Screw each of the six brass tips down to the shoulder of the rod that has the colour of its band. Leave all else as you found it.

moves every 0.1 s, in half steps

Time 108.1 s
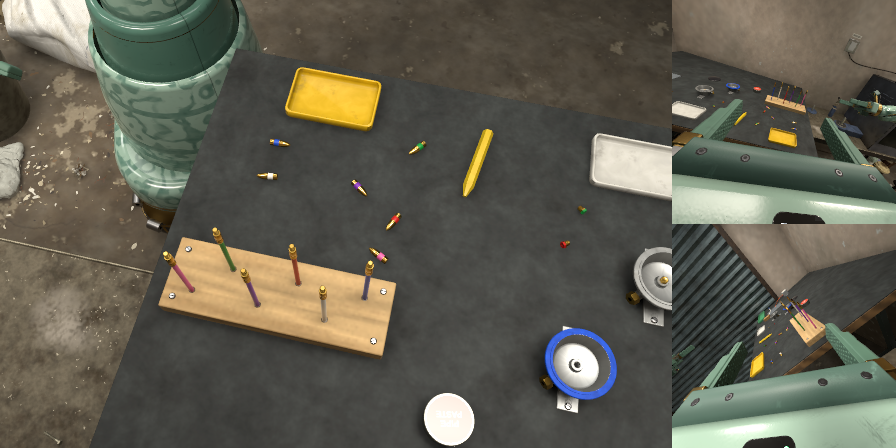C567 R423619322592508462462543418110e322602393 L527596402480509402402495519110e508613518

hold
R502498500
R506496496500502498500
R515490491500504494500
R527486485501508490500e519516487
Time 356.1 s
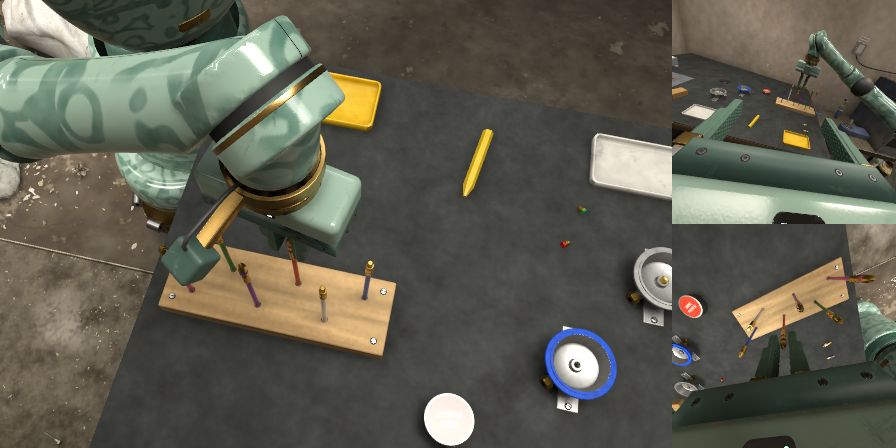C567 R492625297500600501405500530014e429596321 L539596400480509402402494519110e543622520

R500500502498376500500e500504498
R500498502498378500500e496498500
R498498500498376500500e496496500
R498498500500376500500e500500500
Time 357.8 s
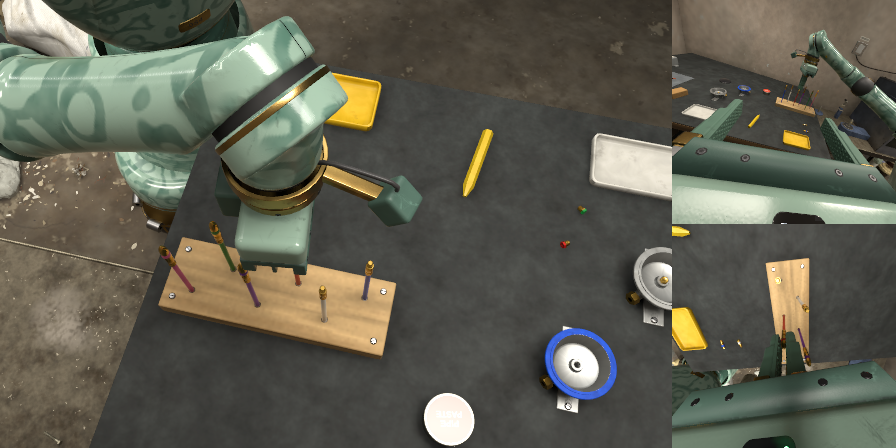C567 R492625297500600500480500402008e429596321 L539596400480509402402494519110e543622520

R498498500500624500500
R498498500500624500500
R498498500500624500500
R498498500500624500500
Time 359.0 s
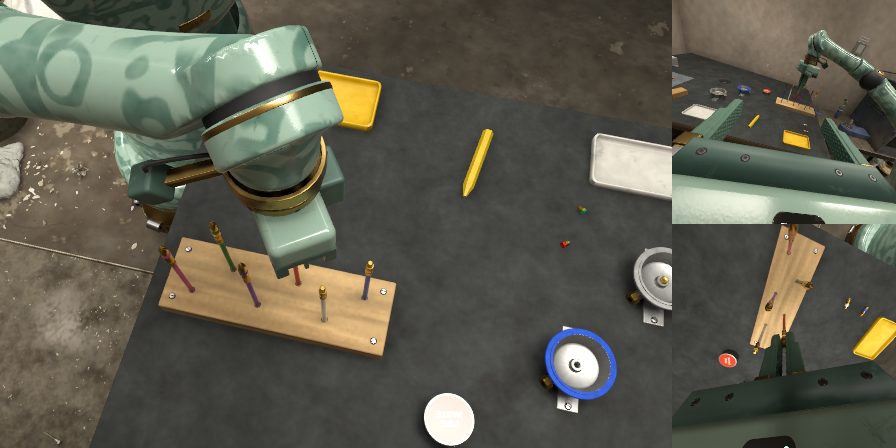C567 R492625297500600501475499597007e427586324 L539596400480509402402494519110e544622519

R500498500500624500500e500500498
R500498500500622498500e498500496
R500498500500624498500e496500498
R500498500502624498500e500500498
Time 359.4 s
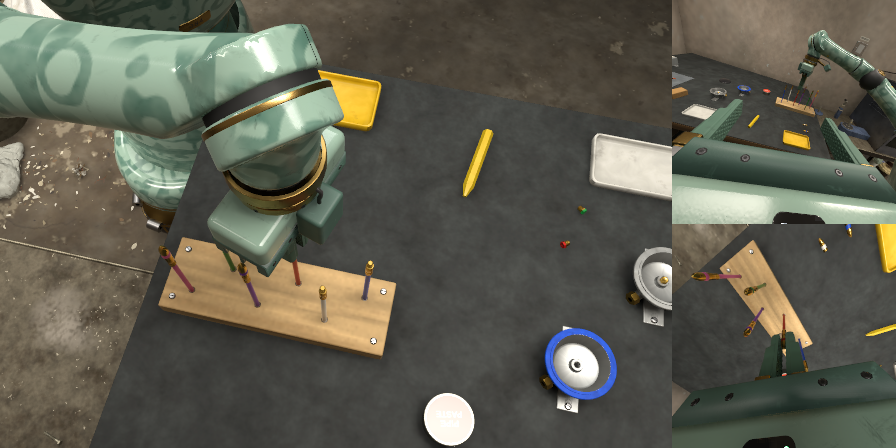C567 R492625297500600500551500586007e426586324 L539596400480509402402494519110e544622519

R500498500502622498500e500500498
R500498500500624498500e500498498
R500498500500624498500e500498498
R500498500500624498500e500498498
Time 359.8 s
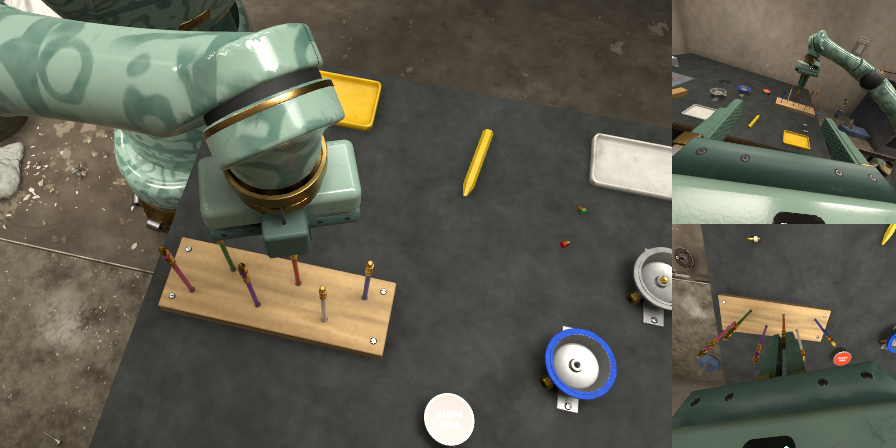C567 R492626297500600500600500504007e427585324 L539596400480509402402494519110e544622519

R500498500500624498500
R500498500500624498500
R500498500500616498500
R500498500500574498500
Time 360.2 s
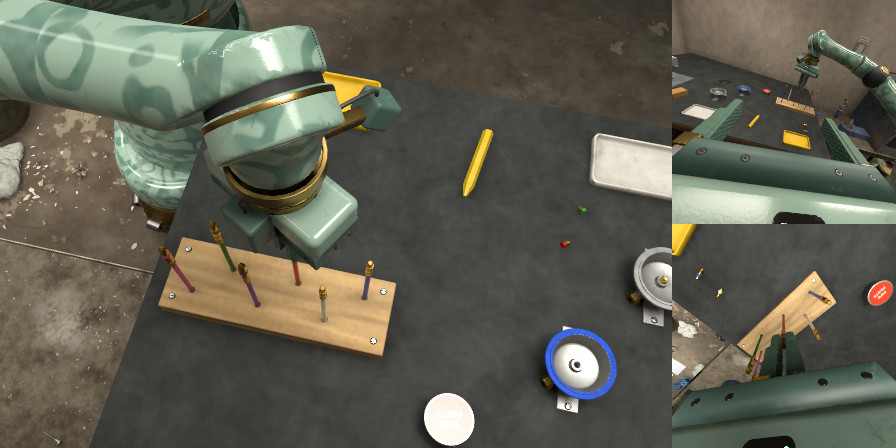C567 R492626297500600500569500428007e427582326 L539596400480509402402494519110e544622519

R500498500500528500500
hold
hold
R498498500500450498507
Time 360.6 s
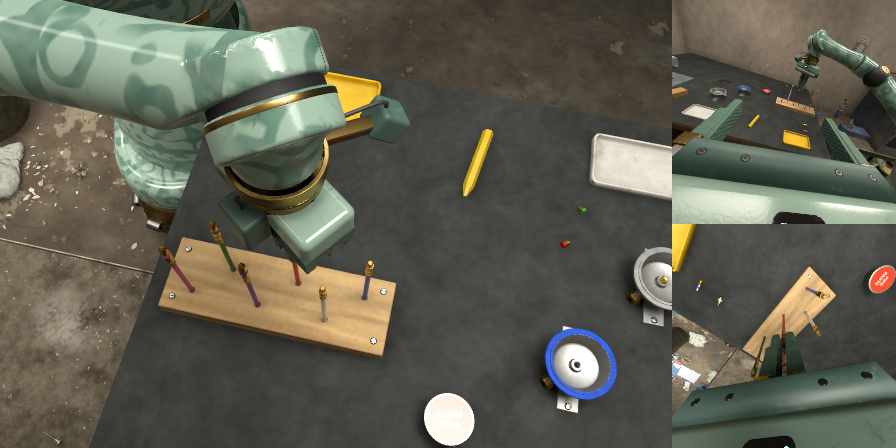C567 R492626297499600500565500424007e427581326 L539596400480509402402494519110e544622519

R500498500500400498500
R500498500498376500500
R500500502498378500500
R498500502498376500500
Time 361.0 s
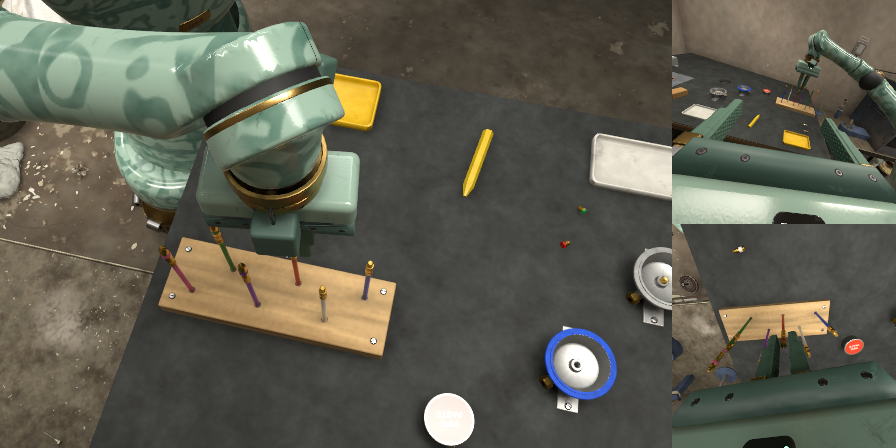C567 R492625297501600500600499504014e426586323 L539596400480509402402494519110e544622519

R498500500500376502500
R498498500498374502500
R500500502500376502500
R498500502500376502500
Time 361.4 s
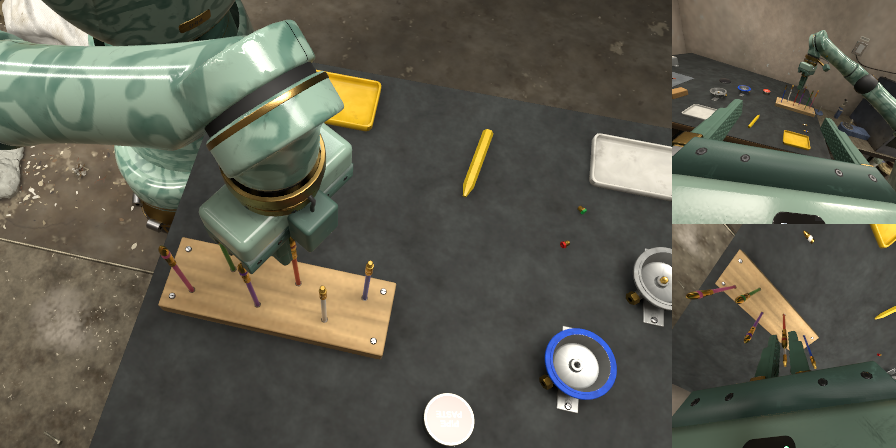C567 R492626297500600500558500581014e427592321 L539596400480509402402494519110e544622519

R500500502500378500500
R500498500498378500500
R500498500498376500500e508516498
R500500502498376502500e502502502
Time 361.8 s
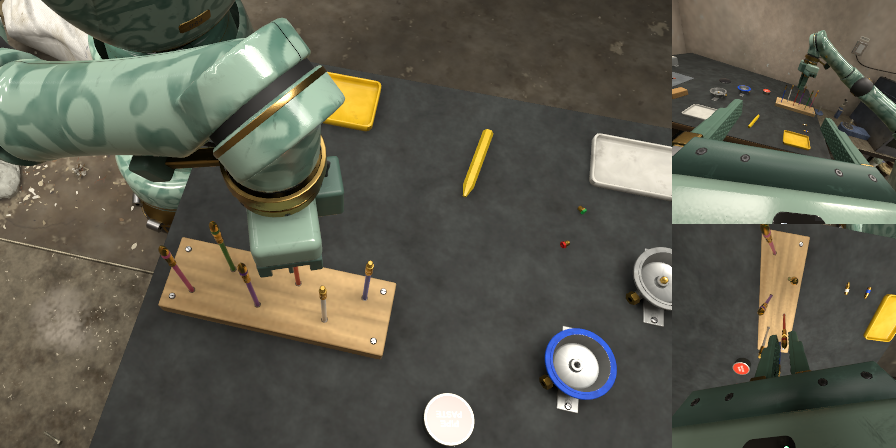C567 R492625296500600501474500596014e429597321 L539596400480509402402494519110e544622519

R498500502498376502500e502498500
R498498502498376500500e502500498
R500500500500376500500e502502500
R500498500500376500500e500498502
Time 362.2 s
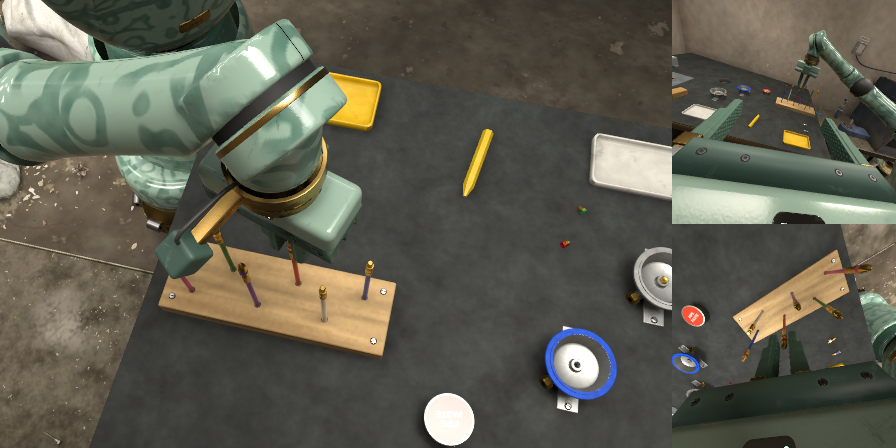C567 R492626296500600501408500540014e429597321 L539596400480509402402494519110e544622519

R498498502498376500500e502498498
R498498502498376500500e496498500
R498500500498376500500e498500498
R500498500500378500500e500500502
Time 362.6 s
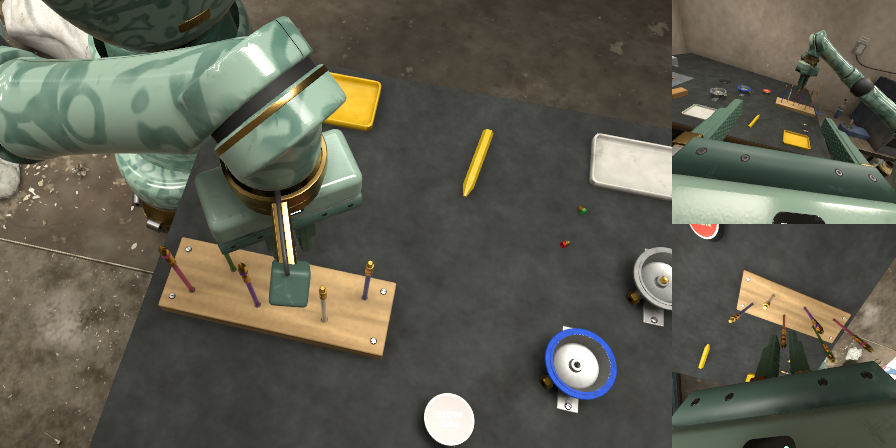C567 R492626297500600500412500453014e429597321 L539596400480509402402494519110e543622520

R500498500500376502500e504500502
R500498500498376500500e500500500
R498500502498376500500e494498498
R498496502498376500500
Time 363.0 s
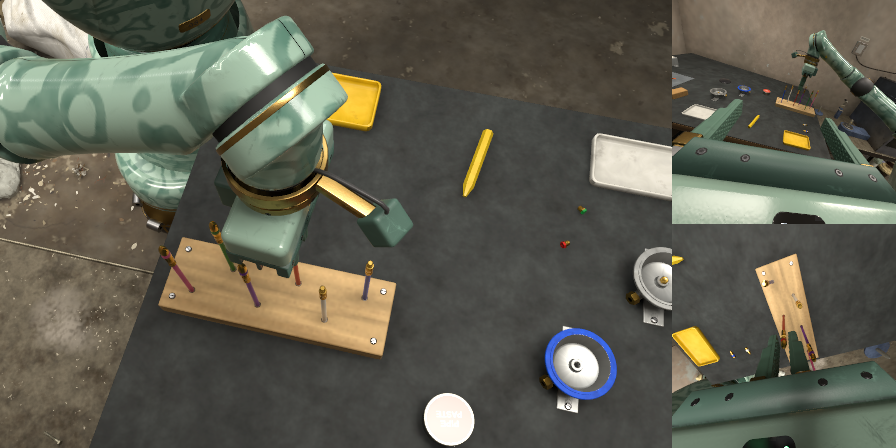C567 R492625296500600500471500404014e429597321 L539596400480509402402494519110e543622520

R498498502500386500500
R500500500500428500500
R500500500500472500500
hold
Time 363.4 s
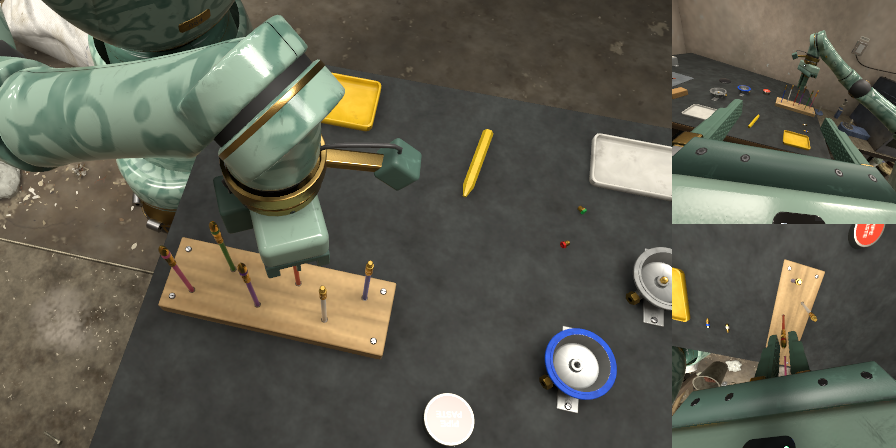C567 R492626296500600500526500403014e430600320 L539596400480509402402494519110e543622520

hold
R498498502500552500495
R498498502500600500500
R498498500500624500496
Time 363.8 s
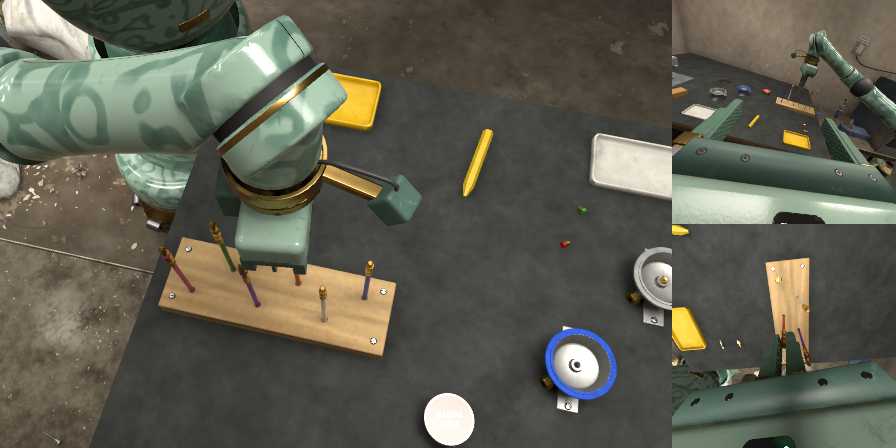C567 R492626297500600500481500402008e429597321 L539596400480509402402494519110e543622520

R500498500502624498497
R500498500502626498500e490464507
R500498500500624500500
R498498500500624500500
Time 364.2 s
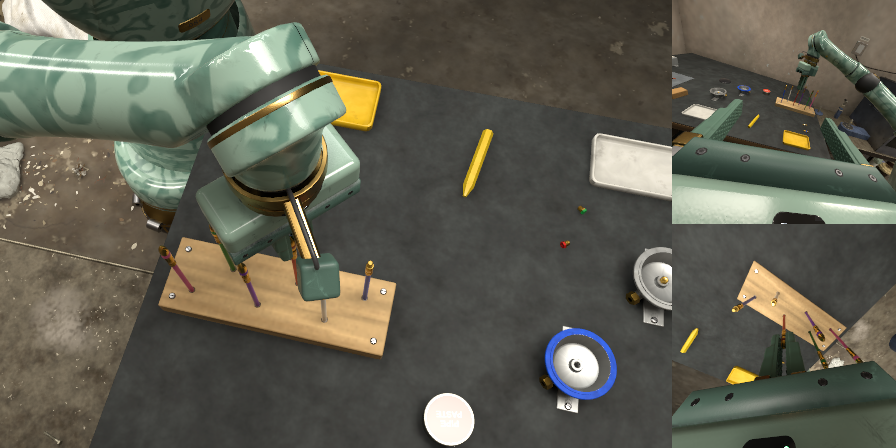C567 R492626297500600500417500444007e427590322 L539596400480509402402494519110e543622520

R498498500500624500500
R498498500500622500500
R500498500500624500500e502484508
R500498500500622498500e498494502
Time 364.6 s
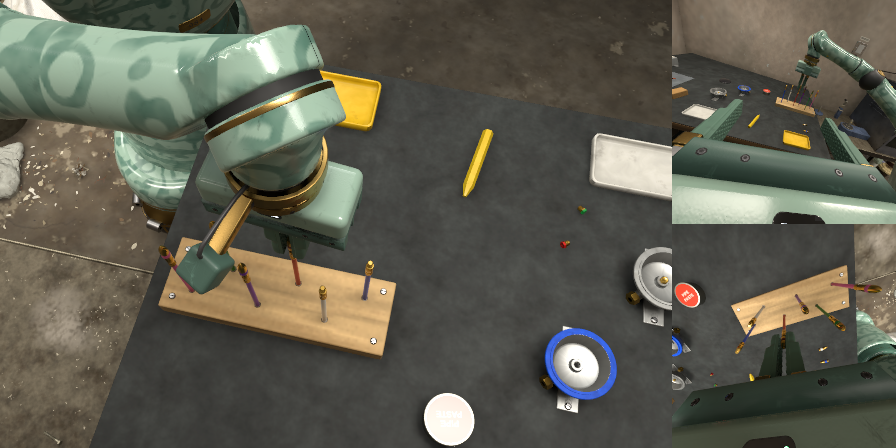C567 R492626297500600500409500541007e427586324 L539596400480509402402494519110e544622520

R500498500500624498500e498498502
R498498500502624498500e500502498
R498498500502624498500e498502498
R498498500500624500500e500504500
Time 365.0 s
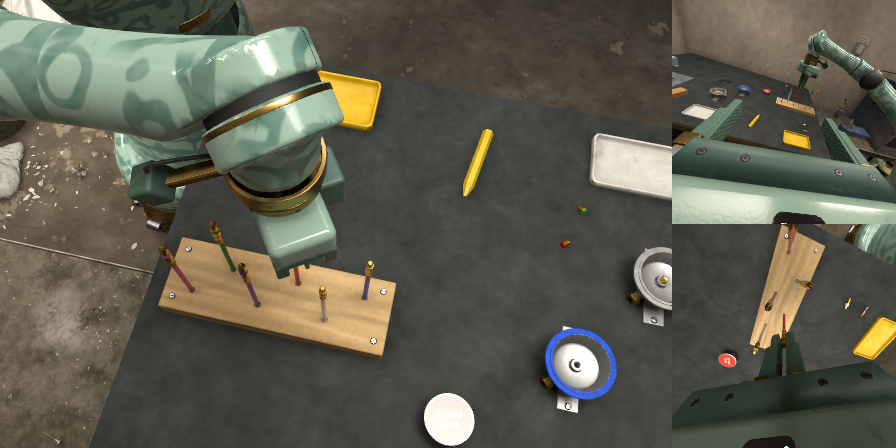C567 R492626297500600500474500597007e426586324 L539596400480509402402494519110e544622519

R498498500500624500500e500502500
R498498500500624498500e502498498
R498498500500622498500e498498500
R498498500500624500500e500500502
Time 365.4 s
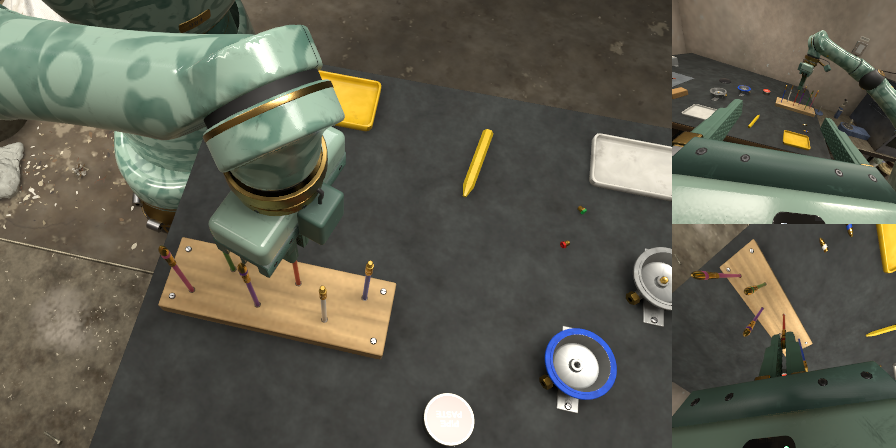C567 R492626297500600500559500581007e426586324 L539596400480509402402494519110e544622519

R498498500500622500500e500500502
R498498500500624498500e498496502
R498498500500624498500e498496500
R498498500500624498500e498496500
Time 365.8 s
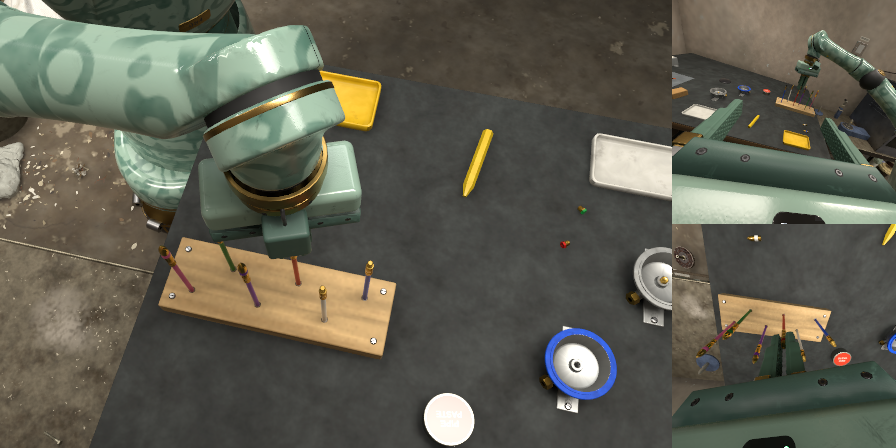C567 R492626297500600500600500504007e427585324 L539596400480509402402494519110e544622519

R498498502500626498500e500494500
R498498502500624498500
R500498500502616498500
R500498500500574500500
